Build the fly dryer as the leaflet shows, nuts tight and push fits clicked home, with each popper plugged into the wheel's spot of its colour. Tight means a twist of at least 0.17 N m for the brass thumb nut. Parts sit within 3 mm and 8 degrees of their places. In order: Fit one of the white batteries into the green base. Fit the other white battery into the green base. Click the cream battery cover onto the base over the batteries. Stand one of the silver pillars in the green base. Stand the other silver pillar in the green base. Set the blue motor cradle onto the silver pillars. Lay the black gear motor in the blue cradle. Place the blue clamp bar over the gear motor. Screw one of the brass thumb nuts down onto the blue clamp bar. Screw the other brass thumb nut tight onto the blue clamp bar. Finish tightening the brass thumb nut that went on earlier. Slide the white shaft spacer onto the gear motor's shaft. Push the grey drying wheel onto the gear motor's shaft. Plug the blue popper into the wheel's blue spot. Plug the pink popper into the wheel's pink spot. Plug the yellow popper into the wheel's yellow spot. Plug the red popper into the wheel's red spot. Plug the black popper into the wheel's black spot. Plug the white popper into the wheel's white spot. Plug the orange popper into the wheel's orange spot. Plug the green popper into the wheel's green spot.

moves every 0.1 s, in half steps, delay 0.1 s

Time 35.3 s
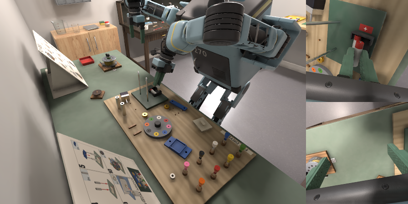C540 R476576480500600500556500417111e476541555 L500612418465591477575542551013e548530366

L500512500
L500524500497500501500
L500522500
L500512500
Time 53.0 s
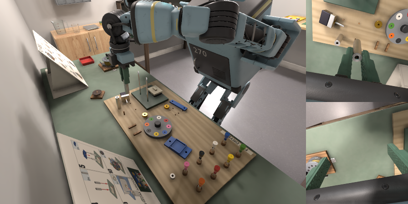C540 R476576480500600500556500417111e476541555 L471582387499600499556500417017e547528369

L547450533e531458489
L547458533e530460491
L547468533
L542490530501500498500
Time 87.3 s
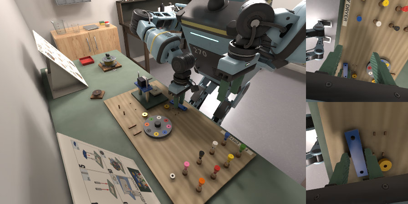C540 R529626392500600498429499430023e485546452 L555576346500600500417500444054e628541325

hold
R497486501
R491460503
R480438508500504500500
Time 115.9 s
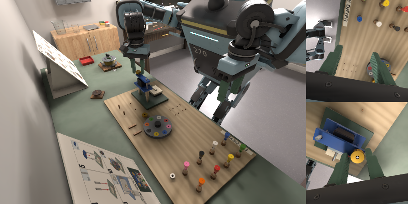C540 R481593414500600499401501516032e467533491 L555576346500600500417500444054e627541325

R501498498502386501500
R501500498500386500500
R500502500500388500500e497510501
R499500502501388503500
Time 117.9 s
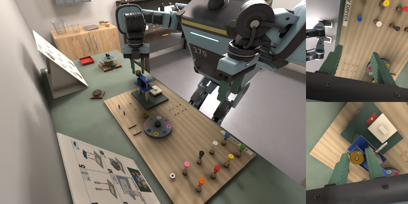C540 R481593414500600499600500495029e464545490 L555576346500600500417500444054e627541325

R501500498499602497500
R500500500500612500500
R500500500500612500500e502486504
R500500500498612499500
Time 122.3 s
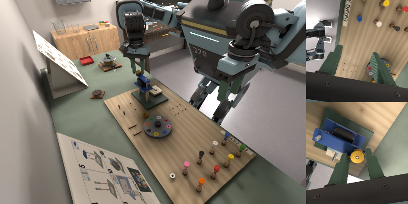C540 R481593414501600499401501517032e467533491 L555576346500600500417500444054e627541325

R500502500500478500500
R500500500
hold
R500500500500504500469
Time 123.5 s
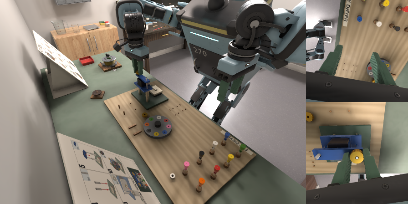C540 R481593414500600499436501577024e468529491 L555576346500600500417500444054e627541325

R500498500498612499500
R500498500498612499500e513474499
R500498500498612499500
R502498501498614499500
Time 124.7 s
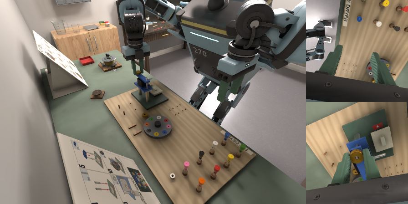C540 R481593414501600499590500544024e474518489 L555576346500600500417500444054e627541325

hold
hold
R500496500 L494500501500496500500
R500474500 L480504508500478500500e483486501
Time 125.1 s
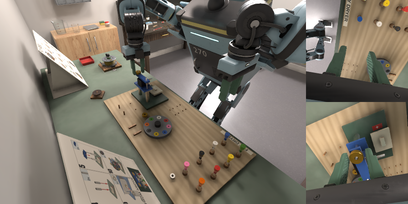C540 R481593414501600499590500544032e474518490 L555576346500600500417500444040e627541325

R500450500500496500500 L460510517500454500500e464480500
R501440503500482500500 L442518527500432500500e442480500
R499446509502470501500 L431530532500418500500e431480503
R493460522502462501500 L426534533499410502500
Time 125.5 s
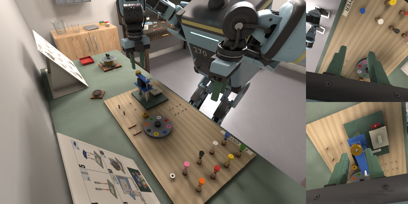C540 R481584414500600499587500550032e476515491 L547578350500600500440500420040e620537325

R492478538500458500500 L428536534499408502500
R489490557500454500500 L428538534500408500500e422488513
R484494571502448501500e473534571 L429538532500410500500e424486517
R479494594502436501500 L429538532500410500500e427490519
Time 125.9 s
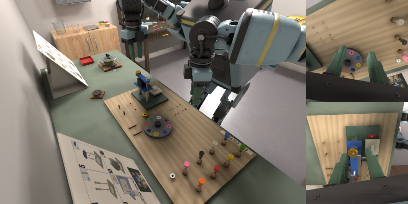C540 R479578422500600499567501574032e474515500 L531586357500600500505500400040e602534327

R473496614503422499500 L428540534500410500500e423496523
R472494623503414499500 L428540534499408502500e422500528
R475494622502414501500 L429540532499408502500e424502532
R476496621502416501500 L430542530499410502500e428504534
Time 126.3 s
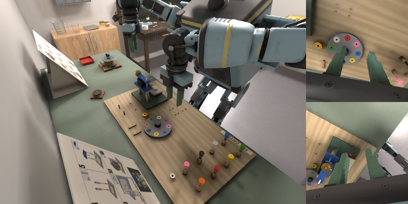C540 R474577446500600499516500599032e470524524 L515595365501600500568500426040e585533332

R478496614503420499500 L430544530499410502500e431508536
R480500592503436499500 L433546530500408500500e430512540
R485500562503456499500 L436548528500408500500
R492500531501476498500 L440552525499412502500
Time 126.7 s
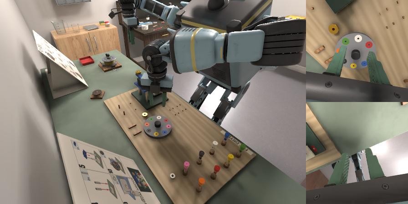C540 R469576470500600500459500591032e474534546 L499605372501600500599499487040e569535341

L447552523499416502500
R500500500 L460544517499434502500e459516533
L473534511499454502500
L488518504499476502500
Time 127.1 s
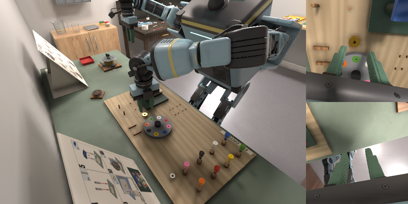C540 R468576474501600500450500586032e475536550 L488616377501600500589499546040e557540349

hold
hold
L502498501500500500500
hold
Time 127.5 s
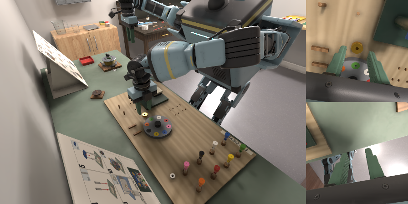C540 R468576474501600500450500587032e475536550 L486618377500600500583500556040e555540350

L500508500
L498526499
L498536499
L500532500
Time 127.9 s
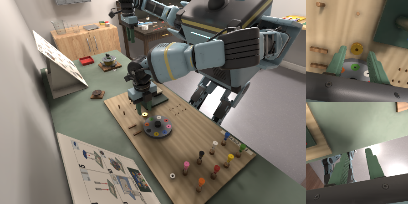C540 R468576474501600500450500587032e475536550 L486620377500600500583500556040e555542350

L502522501
L500510500
hold
L500500500
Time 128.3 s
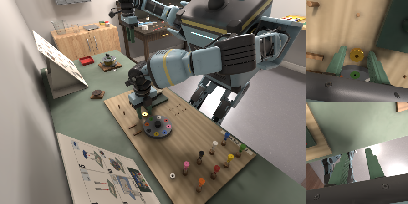C540 R468576474501600500450500587032e475536550 L486626377500600500583500556040e554545350

hold
L500500500502500501460
hold
hold
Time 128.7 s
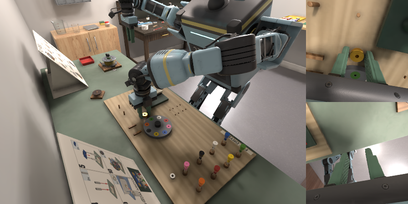C540 R468576474501600500450500587032e475536550 L486626377500600500583500556025e554545350

hold
L499484502
L501456503
L501424510e509456504
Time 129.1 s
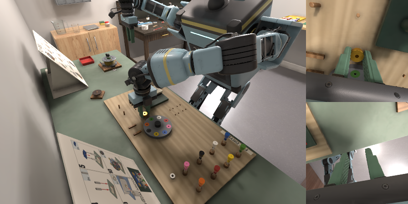C540 R468576474501600500450500587032e475536550 L486623378500600501583500556024e555545350

L504402524e510442511
L507394536498500499500e508438517
L509398544e506444520
L506412545e506454520
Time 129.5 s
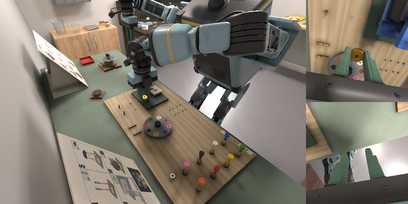C540 R468575474500600500450500587032e475536550 L487602384500600500583501556024e557533352

L507430540e503462521
L506442535
L506446538
L507464536
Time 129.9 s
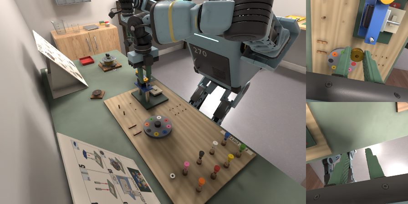C540 R468576474501600500450500587032e475536550 L489586392500600500583500556024e558524356

L507494533
L504508524
hold
hold
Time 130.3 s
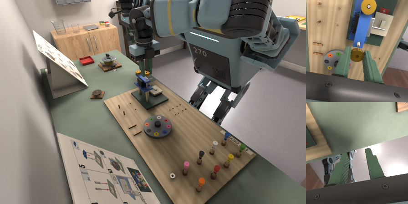C540 R468576474501600500450500587032e475536550 L490584399500600500583500556024e557522359

L500500500500498500500
hold
L500500500
L499504502
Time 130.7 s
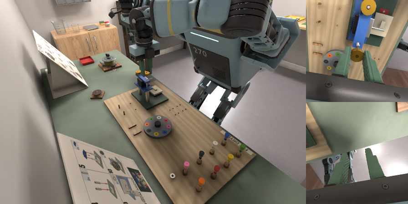C540 R468576474501600500450500587032e475536550 L490584399500600500583500556024e557522359

L497512508499500502500
L496514509
L499512504
L502510501
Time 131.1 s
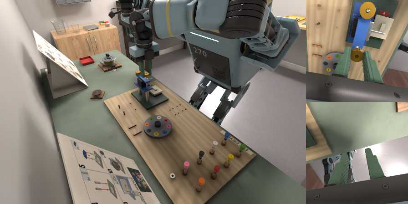C540 R468576474501600500450500587032e475536550 L490587400500600499583501556024e556522360

L500508500
L500508500
L500510500
L500510500
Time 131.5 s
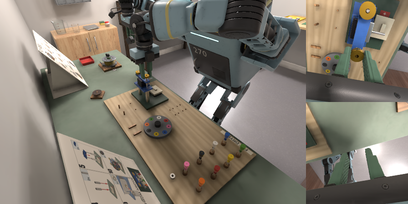C540 R468576474501600500450500587032e475536550 L490589400499600499583501556024e555523360

hold
hold
hold
L501504498
L501508498500508500500
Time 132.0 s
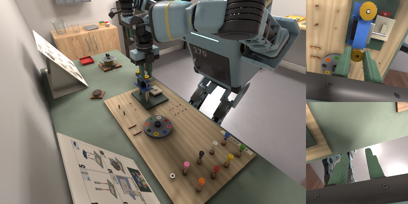C540 R468576474501600500450500587032e475536550 L490590400499600499583501556024e555524360

L501508498500550500500e499510494
L503502499500594500500e496516492
L503502499500614500500
L502502501501618498500e496526488
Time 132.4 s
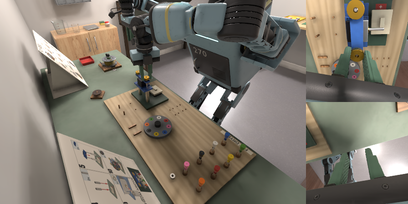C540 R468576474501600500450500587032e475536550 L490591400499600499597501523023e555526358

L502502501499618497500
L502502501498618499500e496522492
L502502501499618497500
L502502501499618497500e496520495
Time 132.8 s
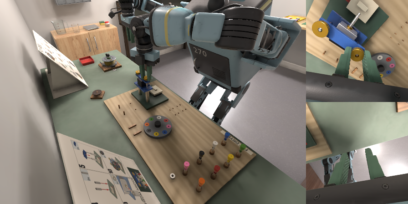C540 R468576474501600500450500587032e475536550 L490591400499600500579501439022e554531356

L502502501498618499500
L503502499498618499500
L503502499499618497500e499516494
L503502499499616497500
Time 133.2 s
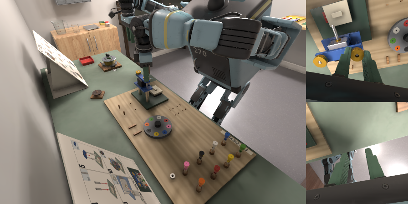C540 R468576474501600500450500587032e475536550 L490591400499600500501500400022e553536355

L503502499498616499500
L503502499498616499500e497516498
L503502499498618499500
L501502498498618499500e498510499
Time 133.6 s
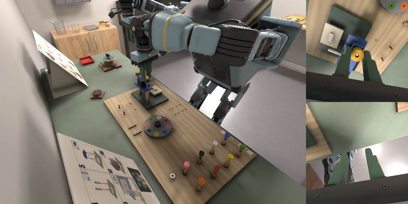C540 R468576474501600500450500587032e475536550 L490591400499600500423499436022e553540354

L501502498498618499500
L501502498498616499500
L501502498498616499500e498510499
L501502498498616499500
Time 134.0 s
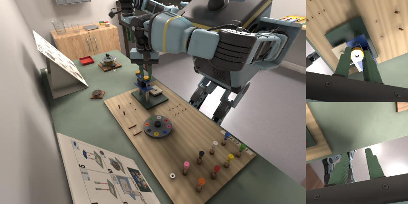C540 R468576474501600500450500587032e475536550 L490591400499600500402499521022e552543354

L501502498498616499500
L501502498498616499500e498512499
L500502500498616499500
L500502500498616499500e501506498
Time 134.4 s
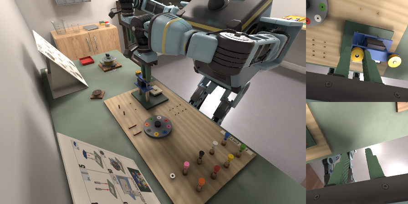C540 R468576474501600500450500587032e475536550 L490591400499600500454500589022e552545353

L500500500498618499500
L500500500498610499500
L500500500500568500500
hold
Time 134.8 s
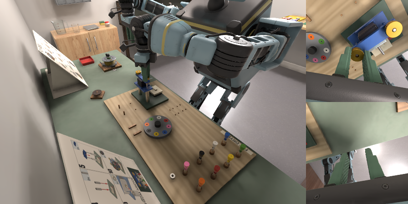C540 R468576474501600500450500587032e475536550 L490591400500600500538500592022e551547353

hold
L500500500500500500500
L500500500500496500510
L500500500500478500509e503490499
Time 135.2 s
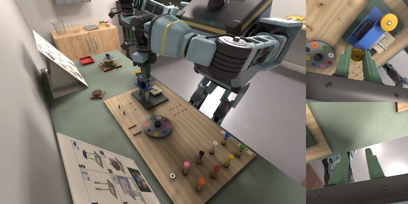C540 R468576474500600500450500587032e475536550 L490591400499600500547500588022e551548353

L500500500500452500500
L500500500500422500500
L500502500500398500500e503492499
L500500500500388500500
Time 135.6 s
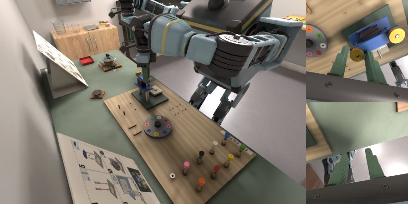C540 R468576474501600500450500587032e475536550 L490591400500600500503500600031e551546353

L500498500499388502500
L500500500501388503500e500490500
L500500500502386501500
L500500500502386501500e501488503
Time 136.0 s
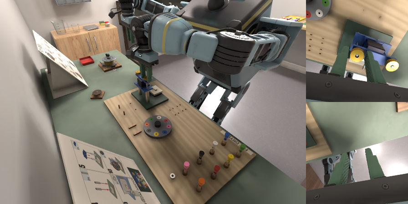C540 R468576474501600500450500587032e475536550 L490591400499600500426500568031e552544353

L500500500500386500500
L500500500500388500500e504486501
L500500500500386500500
L500500500500386500500e504488501
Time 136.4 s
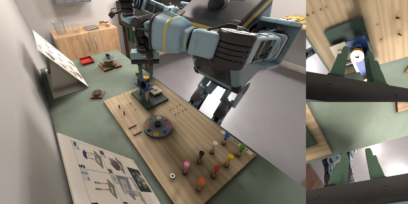C540 R468576474501600500450500587032e475536550 L490591400499600499401499487031e552542354

L500500500502388501500
L500500500502388501500e503482502
L500500500500386500500
L500500500500386500500
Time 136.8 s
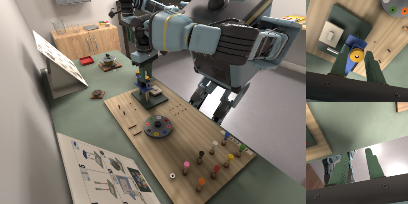C540 R468575474500600500450500587032e475536550 L490591400499600500446499416031e553539354

L500502500502388501500e503486502
L500498500502386501500
L500498500500386500500e503480507
L500500500500386500500
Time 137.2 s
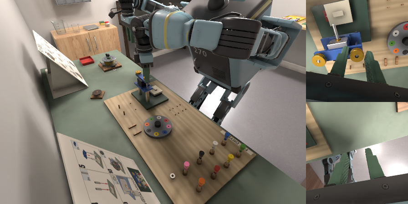C540 R468576474501600500450500587032e475536550 L490591400499600500529500404031e553535355

L500500500502388501500e504480505
L502500501502388501500
L500498500500386500500e504478508
L500500500500386500500
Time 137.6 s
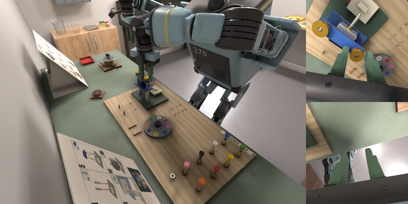C540 R468576474500600500450500587032e475536550 L490591400499600500592500460031e554531356

L500500500500386500500e506476509
L500500500500388500500
L500498500499396502500
L500500500500434500500e503486507
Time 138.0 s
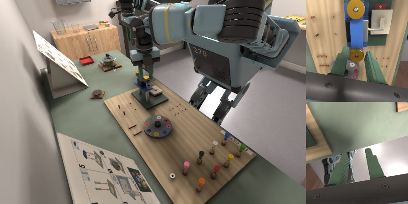C540 R468576474501600500450500587032e475536550 L490591400500600499590500543031e555526358

hold
hold
L500500500500500500500
hold
L500500500500504500469
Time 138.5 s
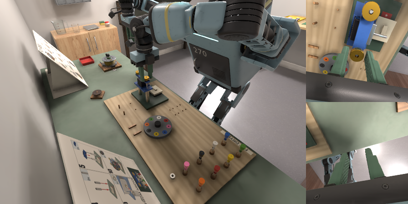C540 R468576474501600500450500587032e475536550 L490591400500600500580500560031e555524359

L500500500500524500500
L502500501500548500500
L502500501500578500500e501512491
L502500501500602500500
